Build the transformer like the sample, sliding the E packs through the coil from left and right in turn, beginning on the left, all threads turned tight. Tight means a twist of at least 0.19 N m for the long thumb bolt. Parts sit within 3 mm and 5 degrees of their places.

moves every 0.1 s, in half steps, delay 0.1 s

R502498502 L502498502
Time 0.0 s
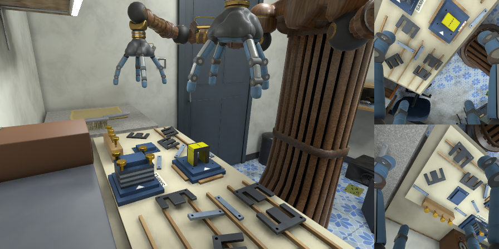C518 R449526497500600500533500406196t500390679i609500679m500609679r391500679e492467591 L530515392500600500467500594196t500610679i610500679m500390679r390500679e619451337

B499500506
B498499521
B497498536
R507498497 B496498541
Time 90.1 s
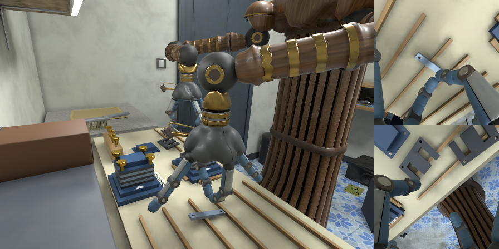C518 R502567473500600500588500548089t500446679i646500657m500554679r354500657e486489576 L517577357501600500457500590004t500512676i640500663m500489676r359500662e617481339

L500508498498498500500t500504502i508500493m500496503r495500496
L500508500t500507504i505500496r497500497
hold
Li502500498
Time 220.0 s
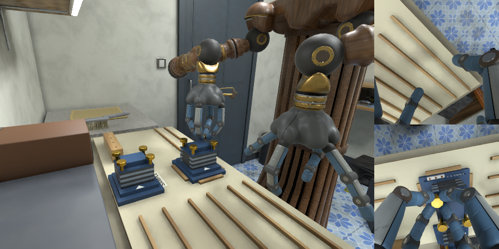C518 R517564428498600491440491420020t500481676i520500678m501521678r481501677e492515533 L565567359500600500587500549088t500554679i646500658m500446679r354500657e663468335

R504498503498596491500
R504498503498598491500e520538490
R502496502496598491500i488500493m498488494r510497494
R502496502496596491500e522540490
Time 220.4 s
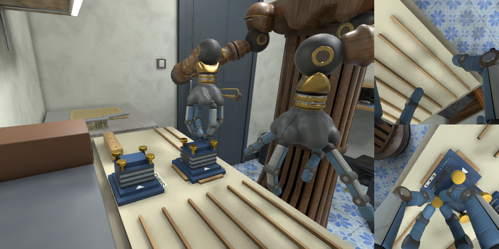C518 R517564428498600491402496482020t500481677i521500678m502520677r481501677e497524532 L565567359500600500587500549088t500554679i646500658m500446679r354500657e663468335

R502498502498598491500
R502498502498600491500e525538486
R503496505497600493500m499490495
R501496504495602493500e529540487
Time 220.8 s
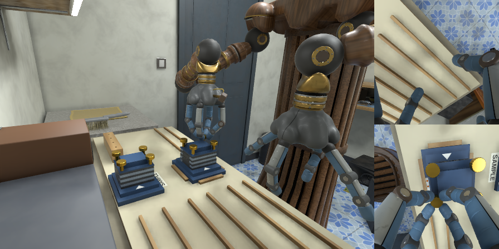C518 R517564428498600491416503555020t500480678i520499678m501519677r481500677e502533529 L565567359500600500587500549088t500554679i646500658m500446679r354500657e663468335

R502496502495592493500
R502496502499554496500
hold
hold
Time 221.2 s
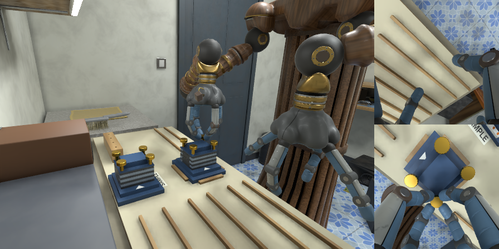C518 R517564428497600491456507590020t500479678i520499678m501519677r481500677e507539528 L565567359500600500587500549088t500554679i646500658m500446679r354500657e663468335

hold
R502496502498500500500t500505497i492501496m499496498r506499497
Rt500503498i495500497m499497498r504499498
R502496502500496502500t500501499i498500499m500499499r501500499e487484502
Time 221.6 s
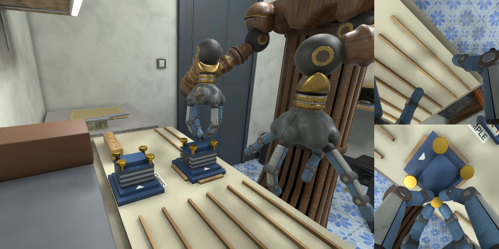C518 R517564428498600491456507590021t500479678i521499678m501519677r480500677e507539528 L565567359500600500587500549088t500554679i646500658m500446679r354500657e663468335

R502494502500492502500t500499500i501500500m501500500r500500499e481474504
R501492504500492500500t500499500i501500500m500501500r499500500e481474504
R501492504500484500500t500498500i502500500m500501500r499500500e481474504
R502496502501450504500e478468506
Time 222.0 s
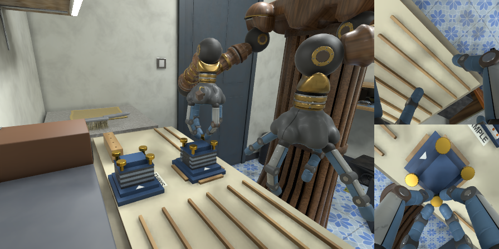C518 R517563428497600491449507586024t500477678i522499678m501521677r479500677e502533529 L565567359500600500587500549088t500554679i646500658m500446679r354500657e663468335

R502498502502414509500
R500498502502400509500e474456509
R500498502502400509500
R500498502502402509500e476456508
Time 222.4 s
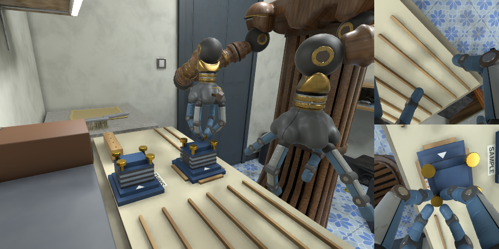C518 R517563428497600491405500532026t500477678i523499678m500522677r478500677e497524531 L565567359500600500587500549088t500554679i646500658m500446679r354500657e663468335

R502498502502402509500
R502498502502402509500e481460504
R502498502502404509500
R500498502502404509500e485464501
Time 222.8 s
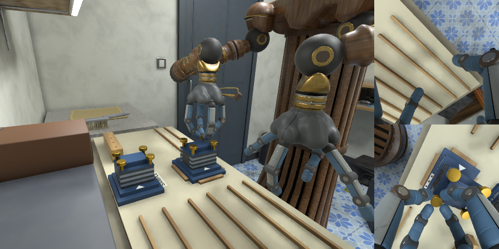C518 R517563428497599490409493459026t500477678i523499678m500522677r478500677e493515533 L565567359500600500587500549088t500554679i646500658m500446679r354500657e663468335

R500498502502404509500
R502498502502404509500e488464500
R502498502502404509500
R500496502502404509500m500501500e487462502
